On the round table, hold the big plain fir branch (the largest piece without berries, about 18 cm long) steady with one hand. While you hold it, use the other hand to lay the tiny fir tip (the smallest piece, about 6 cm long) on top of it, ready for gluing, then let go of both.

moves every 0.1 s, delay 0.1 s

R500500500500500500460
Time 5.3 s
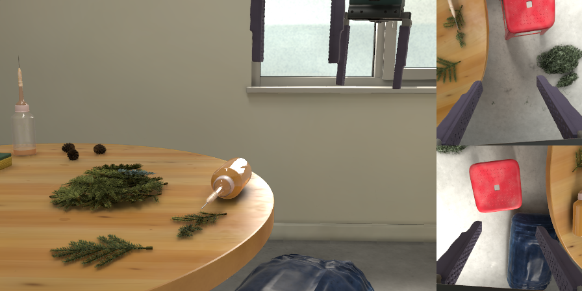C510 R562511451494600498412495547080e619456466 L523501397499600502594502467080e521455342

R498500498499501501460 L497500501501499500500
R495500496498502502460 L493501502502498500500
R488500491496505504500 L484502505504494500500
R481500486494508507500 L475504508506491501500
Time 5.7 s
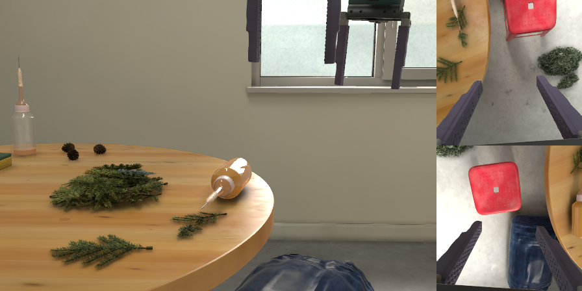C510 R561511450492600496413495549078e619456466 L521501398499600504595502469080e521455342

R475501481492511510460 L466505511508488501500
R472501478490512511460 L461506512510486501500
R470500477489513512465 L457506513511485501500
R470499477489513512500 L456506513511484502500
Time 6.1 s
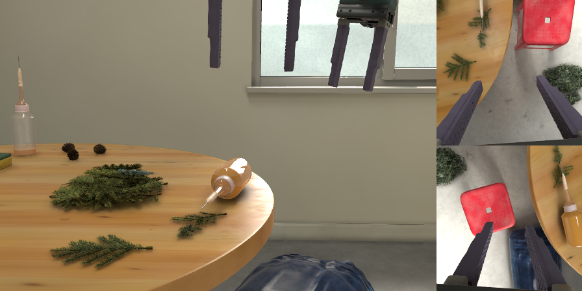C510 R551511442478597487422491562042e618459464 L508503402497599515599505486080e522455340

R469499478490513512500 L456506514511484502500
R469500478490513511500 L456506514511484502500
R469500478489513512500 L456506514511485502500
R470499478489513512500 L456505514511485502500
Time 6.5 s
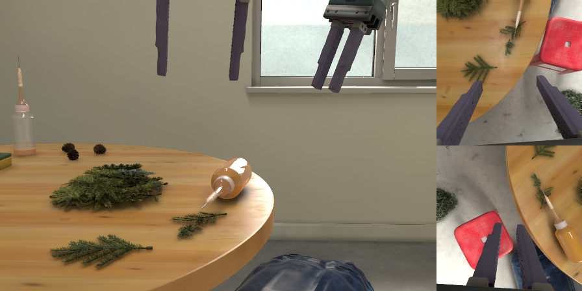C510 R539511434461590480436489576021e616463461 L491506407491596527599507508080e521456341

R470498478489513512500 L456505514512484502500
R469498478490513512500 L455505514512484502500
R470499479490513512500 L455505514511484502500
R470499479490513512500 L455505514511484501500
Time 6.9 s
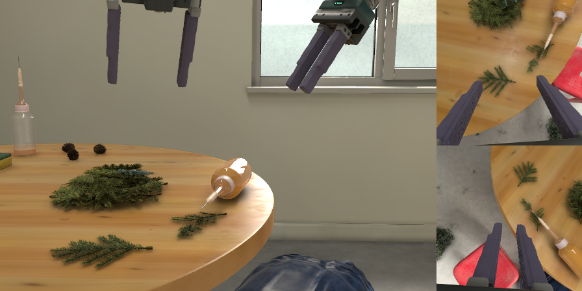C510 R527511425444579476452492587021e614468456 L474508412483591539596506529080e520460346

R471499480490512512500 L457505513511485501500
R473498482491511511500 L461504512510486502500
R479499486492509509500 L468503510508489502500
R485499490495507506500 L478502507506492501500
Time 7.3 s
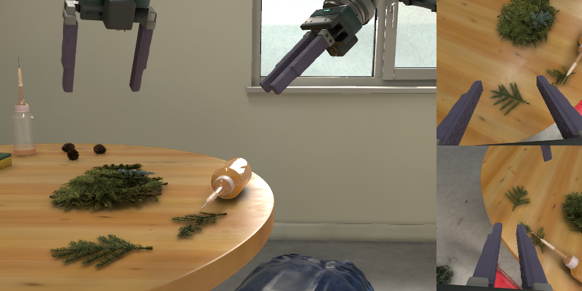C510 R516510418429567477467498594021e612473450 L458510417474585546588501547080e519464356

R492499494497504503500 L488501504503496501500
hold
hold
L500500501
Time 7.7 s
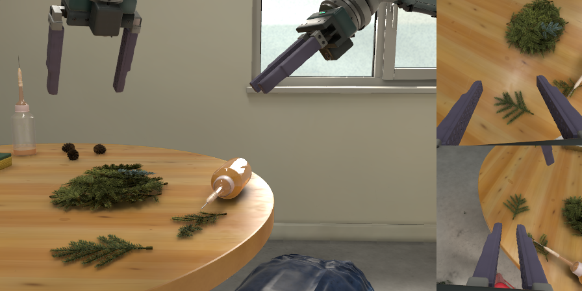C510 R513510416425563478472500596021e611475447 L454510418471583548586500552080e519464361

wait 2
R500501500
R500504500e501506499 L500503500e500502499
R500510500e501512499 L500509500e500508499
R500516500e500518500 L500516499e500516499
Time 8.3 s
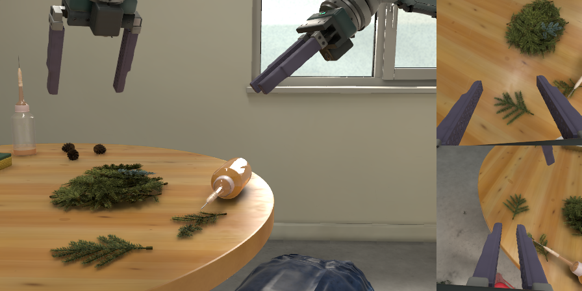C510 R513510416425563478471500596021e611475446 L454511418471583548586500552080e519465361

R500522500e500522500 L500522500e500522500
R500527500e501526500 L500528500e500526500
R500531500e501528499 L500531501e501527501
R500530500e501527499 L500530500e501527500
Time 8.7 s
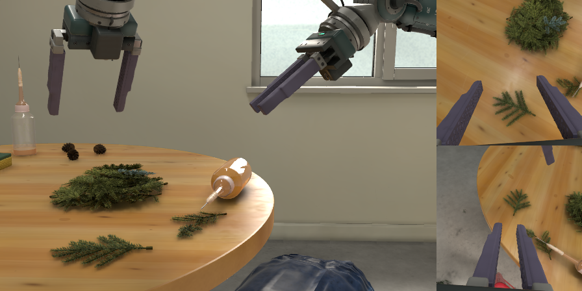C510 R513518416425563478472500596021e611483446 L454519418471583548586500552080e519472361

R500526500e501525500 L500526500e500525500
R500524500e500524500 L500524500e500525499
R500523500e500524501 L500523500e500524500
R500525500e500525500 L500525500e500525500
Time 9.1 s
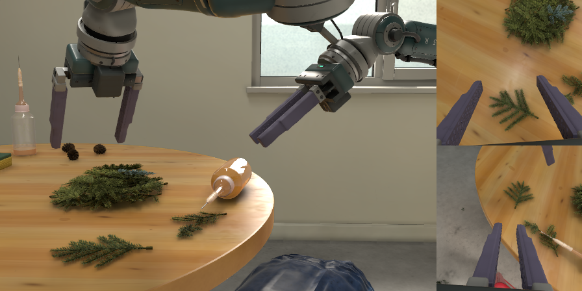C510 R513529416425563478471500596021e611494446 L454530418471583548586500552080e519482361

R500524500e500525500 L500524500e500525500
R500525500e501525500 L500525500e500525500
R500524500e500524500 L500524500e500524500
R500525500e501524500 L500525500e500524500
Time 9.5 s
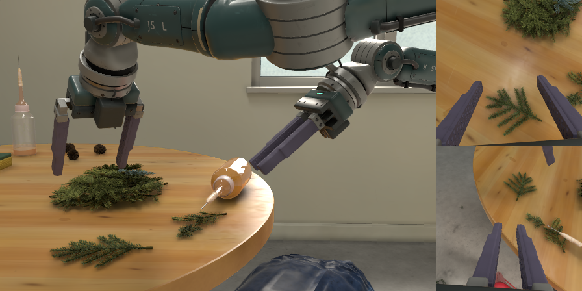C510 R513539416425563478471500596021e611503446 L454539418471583548586500552080e519492361

R500524500e500524500 L500524500e500524500
R500523500e500524500 L500523500e500524500
R500520500e500523501 L500520500e500523499
R500515500e500519502 L500514500e499519499
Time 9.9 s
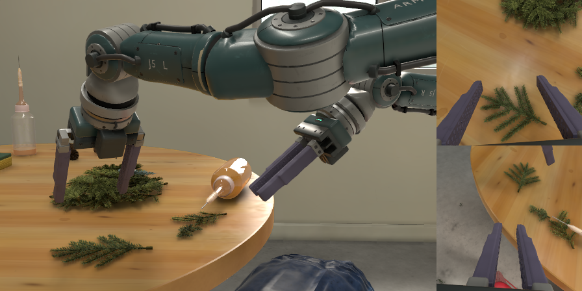C510 R513548416425563478472500596021e611513446 L454549418471583548586500552080e519501361

L500507500
hold
hold
hold
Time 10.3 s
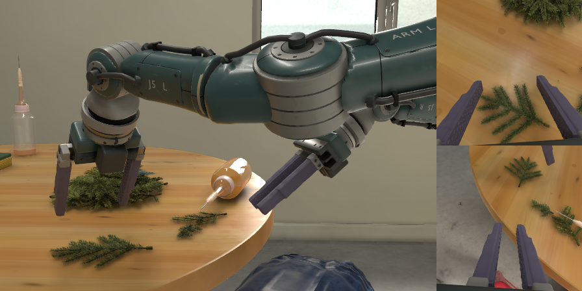C510 R513552416425563478472500596021e611517446 L454552418471583548586500552080e519506361

hold
R500501500 L500501500
L500503500
L499508500501500500500
L499515500
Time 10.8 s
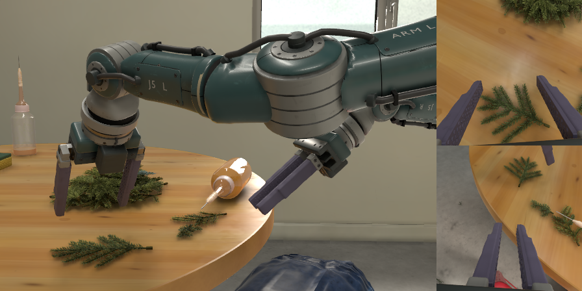C510 R513552416425563478472500596021e611517446 L454553418471583548586500552080e519506361

L499525500502500501500
L499529500
L499526500502500501500
L499517500
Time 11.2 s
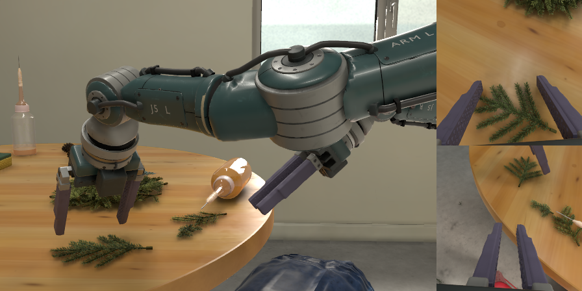C510 R513552416425563478472500596021e611517446 L453561418470582550586500552080e520510362

hold
L501504500
hold
hold
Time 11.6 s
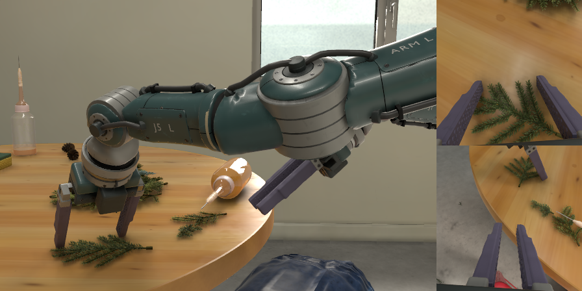C510 R513552416425563478471500596021e611517446 L453565418469581551586500552079e520511362

L501502500499500499497
L501501500
hold
L501501500500500500500
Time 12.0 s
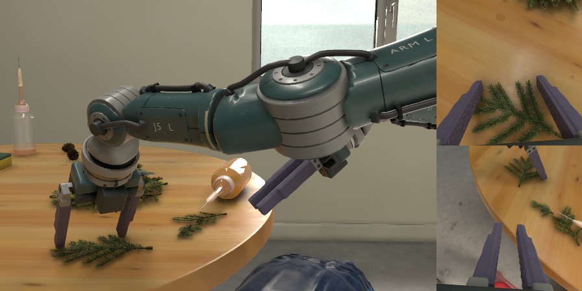C510 R513552416425563478472500596021e611518446 L453565418470581550586500552080e520511362

hold
L501501500500500500497
hold
L500501500500500500497
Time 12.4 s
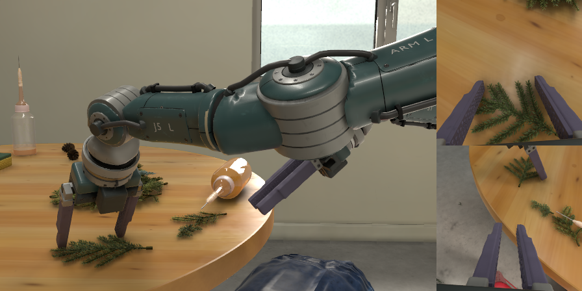C510 R513552416425563478472500596021e611517446 L453565418469581550586500552074e520511362

hold
L500501500500500500497
hold
L501501500500500500497
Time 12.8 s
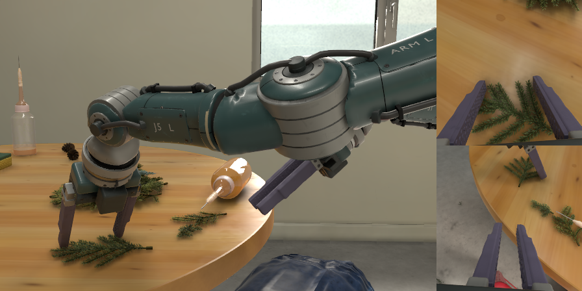C510 R513552416425563478472500596021e611517446 L453565418469581550586500552069e520511362

hold
L501501500500500499497
hold
L500501500500500500497
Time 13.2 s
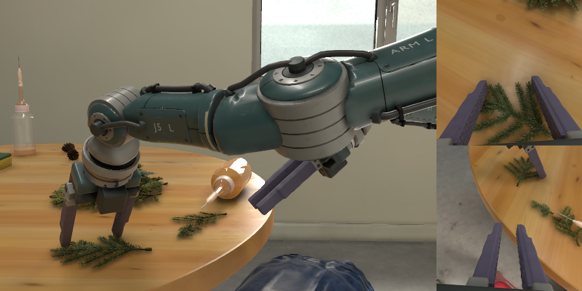C510 R513552416425563478472500596021e611517446 L453565418469581551585500552065e520511362

hold
hold
L504497501500500499497
L507493501500499499500
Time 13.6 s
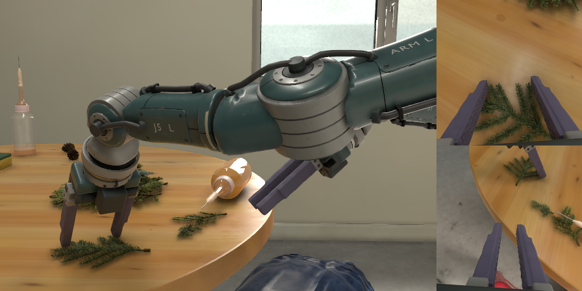C510 R513552416425563478472500596021e611517446 L453565418469581551586500552063e520511362

L513491501500497500500
L519493501500496500500
L525495503500497500497e507510477
L524495507e512526493
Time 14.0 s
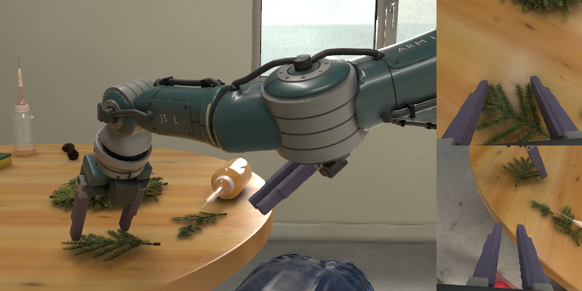C510 R513552416425563478471500596021e611517446 L458562419468581549584500555062e521511355

L518498503500497500500e518539506
L513501498500496500500e518536510
L512501496500496500500e516527508
L512500499500497500497e514522508
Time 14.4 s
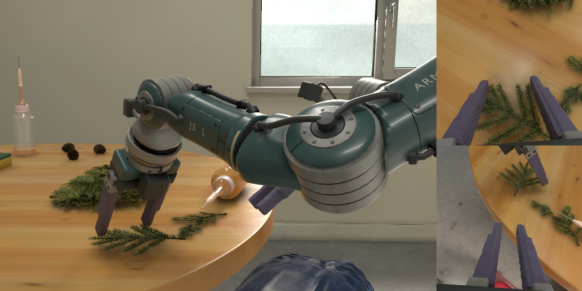C510 R513552416425563478472500596021e611517446 L465561420466581548582500558061e527523355

L513499501500497500500e514520510
L514500501500497500500e515520512
L523500502500495500500e524526517
L536501503500493500500e537534527
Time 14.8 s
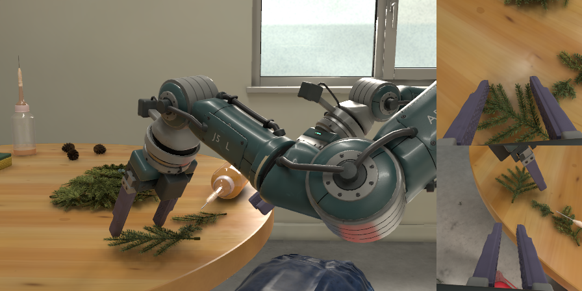C510 R513552416425563478471500596021e611517446 L470561419464581547579500561060e532531358

L544503503500491499500e544535529
L542507502500492499500e544528525
L531509501500494500497e536519518
L520509501499497500500e525511511
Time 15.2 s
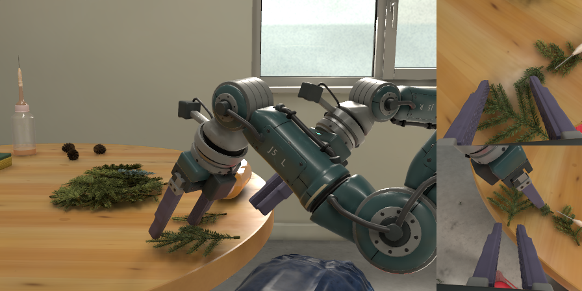C510 R513552416426563478471500596021e611518446 L485562420460581543573499569059e547544367

L510507501e513505505
hold
L501501501500500500500
hold
